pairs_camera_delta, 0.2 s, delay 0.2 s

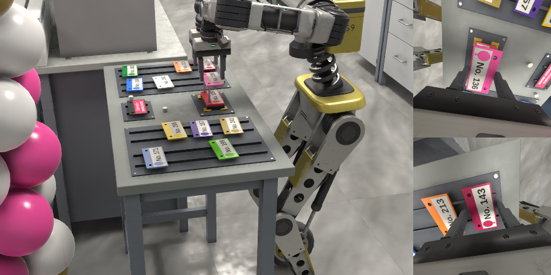R -4 -280 2175, 1 89 45, 98 -10 18, 67. L 17 -193 1845, 2 89 45, -98 10 -16, 55. Base. Camera 765, -1 -89 -46

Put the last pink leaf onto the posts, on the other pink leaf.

R: position x=+0 y=+1 z=+0 rotation rx=+0.0 ry=+0.0 rz=+0.0 grip=-19 | L: position x=+1 y=+49 z=+25 rotation rx=+0.0 ry=+0.0 rz=+0.1 grip=-6 | base forward=+0 left=+0 turn_left=+0.0
